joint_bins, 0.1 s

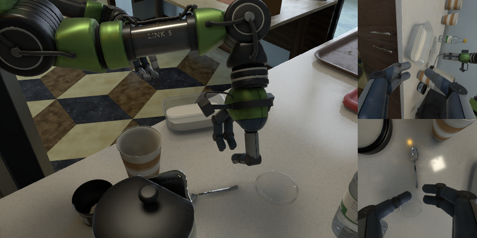R joints -12 19 77 -40 -92 -112, 570 -191 102, -16 -6 -99, -46 89 3, 19, tips 0 -19 129, 12 17 131, -12 17 131. L joints 15 -33 102 107 -68 65, 364 88 112, 56 -62 -55, 37 -40 84, 27, tips 0 23 146, 12 -21 147, -12 -21 146. Torso joints 836. Camera 544 -625 534, -12 77 -63, 99 14 -2

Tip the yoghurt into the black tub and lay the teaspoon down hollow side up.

done
